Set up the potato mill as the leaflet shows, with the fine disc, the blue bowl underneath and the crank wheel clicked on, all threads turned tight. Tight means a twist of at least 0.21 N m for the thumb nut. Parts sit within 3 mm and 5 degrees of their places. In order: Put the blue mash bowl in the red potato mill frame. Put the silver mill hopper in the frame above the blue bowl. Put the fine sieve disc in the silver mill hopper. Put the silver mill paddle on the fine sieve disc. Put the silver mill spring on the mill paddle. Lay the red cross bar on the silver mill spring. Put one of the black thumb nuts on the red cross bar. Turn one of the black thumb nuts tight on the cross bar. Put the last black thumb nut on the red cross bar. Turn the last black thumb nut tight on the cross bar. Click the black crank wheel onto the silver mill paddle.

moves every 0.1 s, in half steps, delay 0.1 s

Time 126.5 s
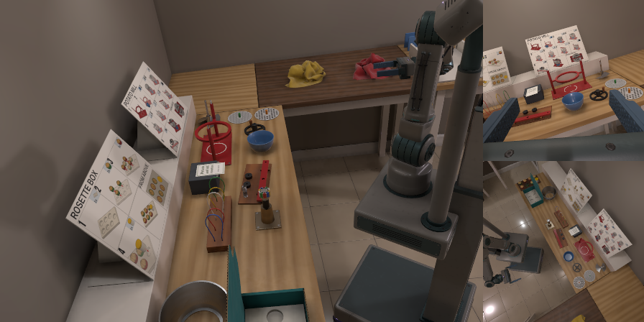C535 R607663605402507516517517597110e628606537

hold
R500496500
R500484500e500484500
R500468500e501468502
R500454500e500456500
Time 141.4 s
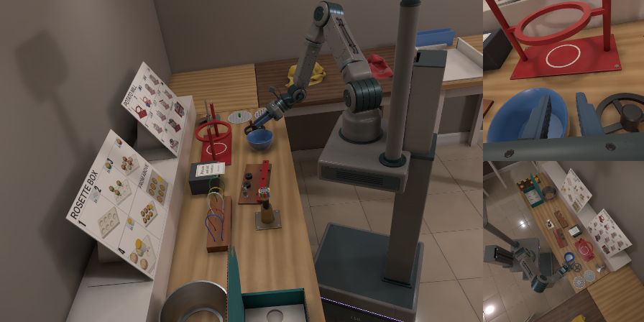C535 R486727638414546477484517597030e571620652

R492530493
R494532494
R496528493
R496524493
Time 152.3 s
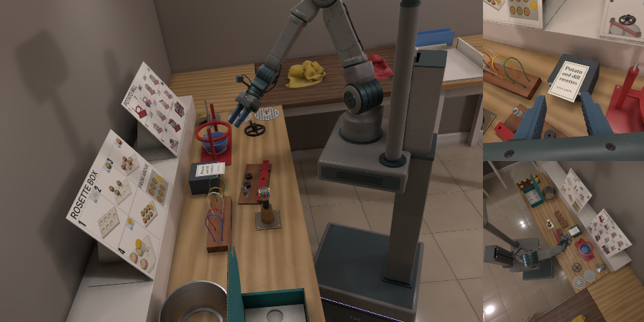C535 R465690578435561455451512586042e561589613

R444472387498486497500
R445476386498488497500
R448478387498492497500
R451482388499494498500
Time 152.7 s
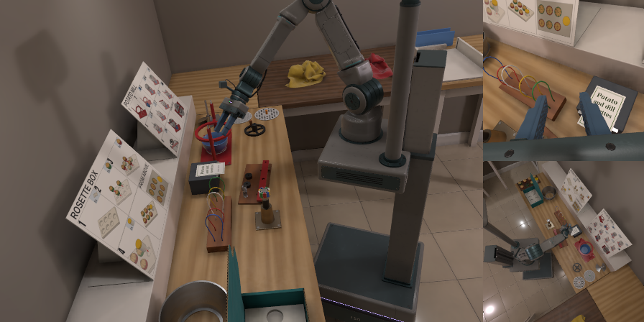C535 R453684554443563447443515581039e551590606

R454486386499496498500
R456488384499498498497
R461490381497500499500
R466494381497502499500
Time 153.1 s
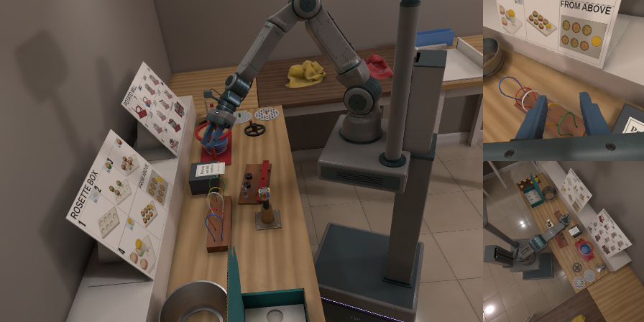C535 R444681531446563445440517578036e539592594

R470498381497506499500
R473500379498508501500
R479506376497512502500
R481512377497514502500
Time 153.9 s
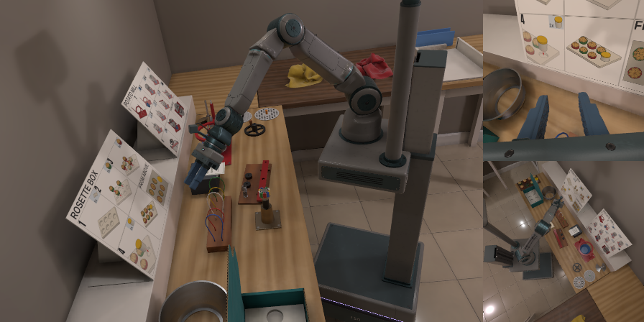C535 R434684480438560449451522585036e520605567

R485554386491518501500e450584425
R483562392488516500500e456590421
R483570399487516498500
R484574405487514498500
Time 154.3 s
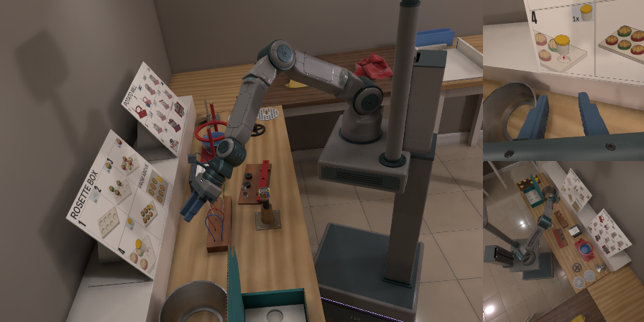C535 R431694456432557453462527588036e510621551

R483580415487514498500
R483580422485512497500
R484574433486510496500
R487564445489508497500
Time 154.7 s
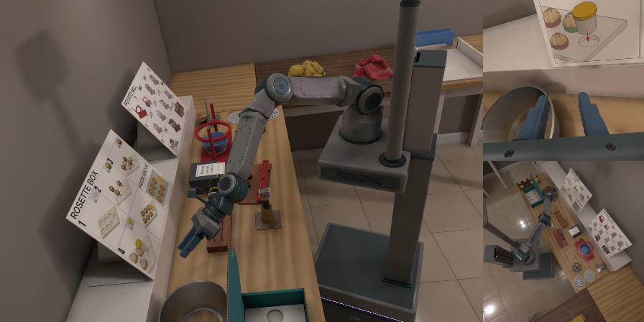C535 R428709437429554455471536589036e506641535

R489546465493506500500
R492530482494504501500
R495514496
hold
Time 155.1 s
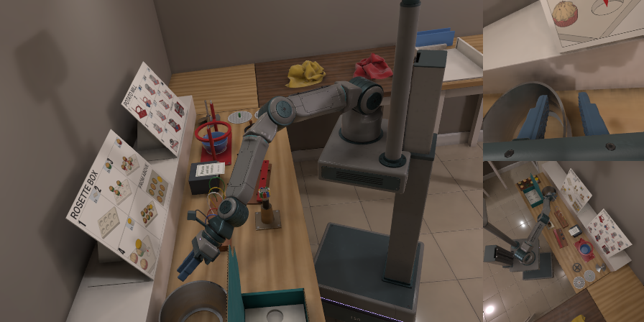C535 R425719428428552455475541588036e507655526

hold
R502504499
R501508495499500498500
R506516490
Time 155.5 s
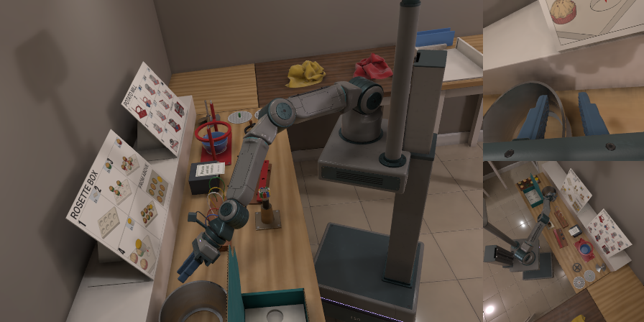C535 R425720428428552454475542587036e507656526

R506522487
R503528485500498500500
R500532484
R501530486
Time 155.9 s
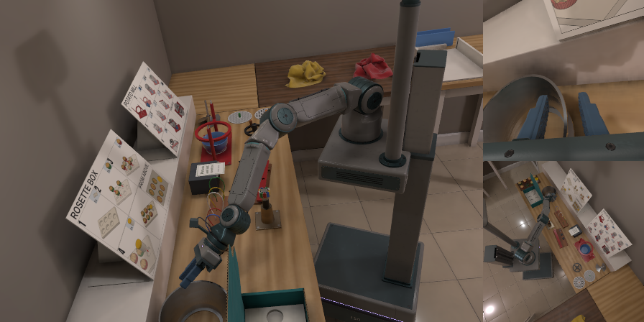C535 R426724425428552454475542587036e507660523

R500524488
R498516492
R499510494
R501504497
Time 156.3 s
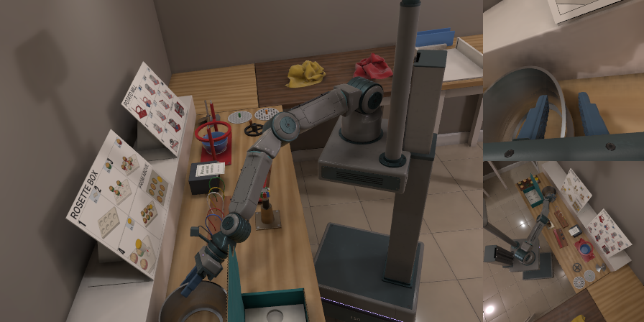C535 R426730422429552454475542587036e509666520

hold
hold
hold
R500500500500500500464
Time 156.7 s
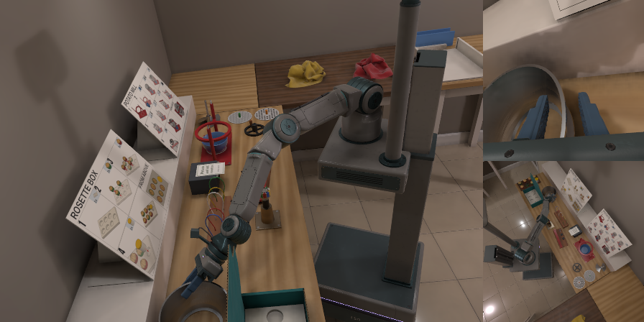C535 R426731422429552454475543587036e509667520

hold
hold
hold
hold
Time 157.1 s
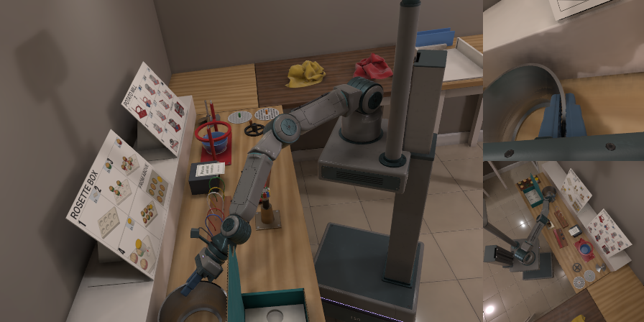C535 R426730422428552453475543587005e509667519

R500496500
R501488502
R500472504502502499500
R500456507
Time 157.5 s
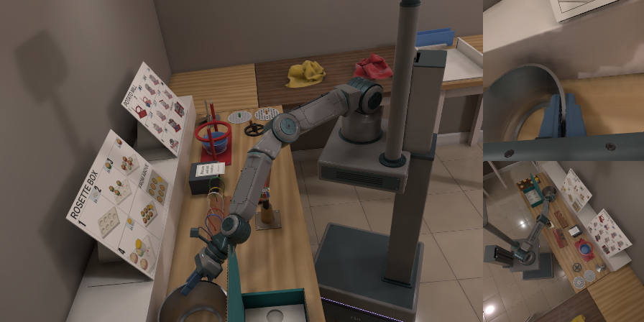C535 R426729422429552454475542587005e509666520

R497440511498504501500
R498430517498506501500
R498422529498508501500
R497420539497508499500
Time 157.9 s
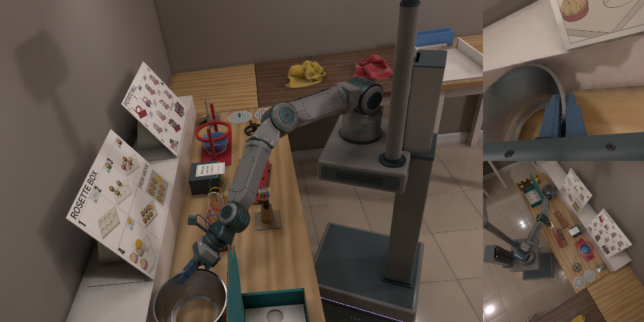C535 R426717425427552457477541588005e508658522

R494418550497508499500
R495418559497508499500
R496418569497510499500
R498422580499512498500
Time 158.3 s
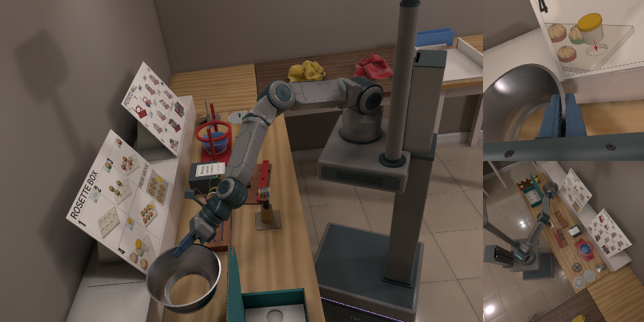C535 R425701435424552460482542589005e507643531

R496426593500512500500
R497432601498512501500
R497436610497512499500
R497442618497512499500
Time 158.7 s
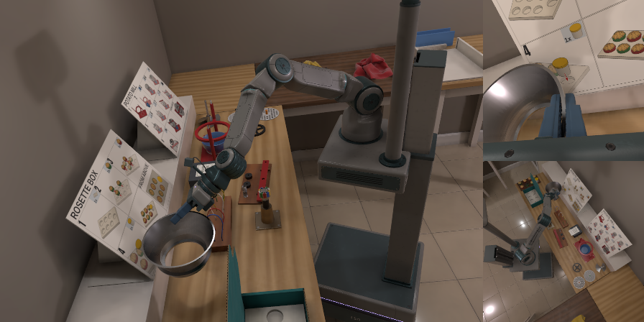C535 R424687455421552467490542590005e509626545

R497448622499512498500
R497454627499512498500
R498458628497512499500
R498464628498512501500
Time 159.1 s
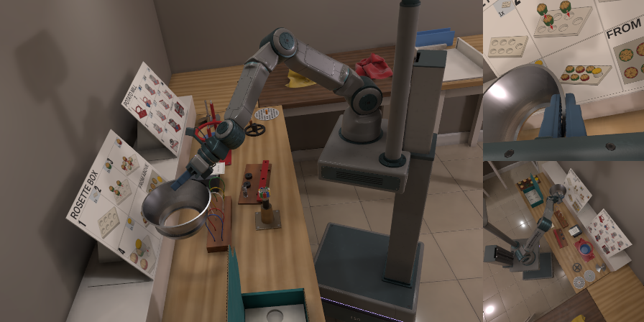C535 R424677480419553473497542591005e514612561

R499468630498512501500
R498470631500514500500
R499472633499514498500
R501474633497514499500
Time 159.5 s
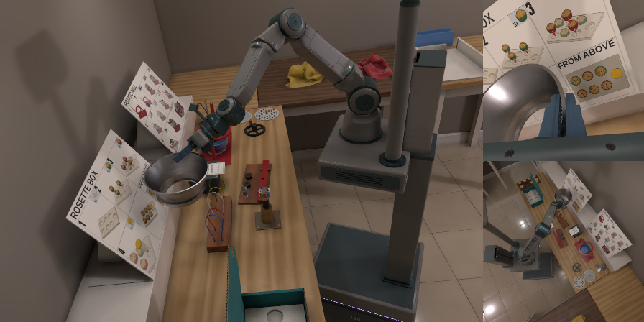C535 R424671506417552481505541591005e523601575

R503476632498514501500
R504478634498516501500
R503480632498516501500
R504482634498516501500
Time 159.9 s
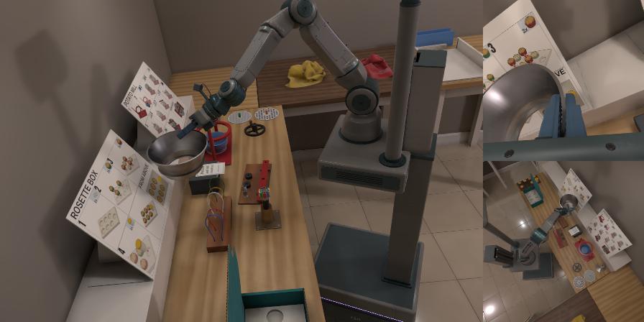C535 R424666534415552489514542590005e534593585

R507484635500516500500
R509486634500516500500
R508488632498518501500
R509490634497518499500
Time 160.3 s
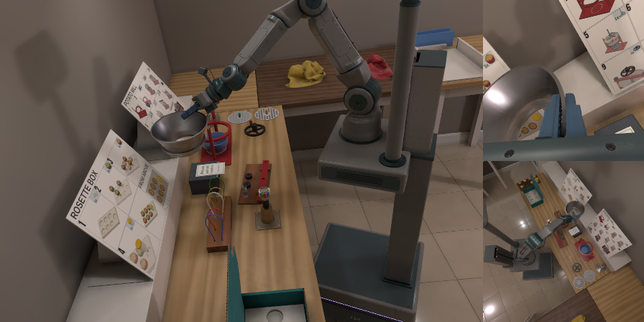C535 R426664561415552498523542588005e544589592

R510492636498518501500
R511494635500518500500
R513498634500520500500
R513500634498520501500
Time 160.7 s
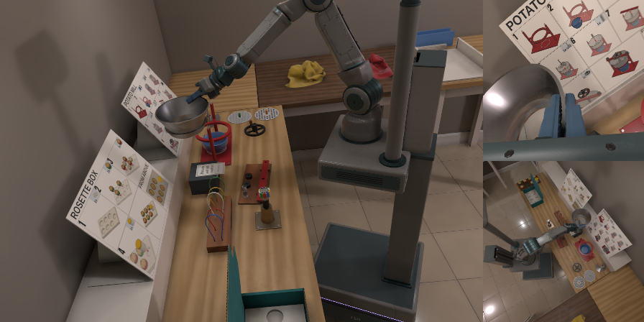C535 R428663589415552509535542584005e551587598

R517506633498520501500
R520514634498520501500
R523522628498518501500
R527532621498518501500
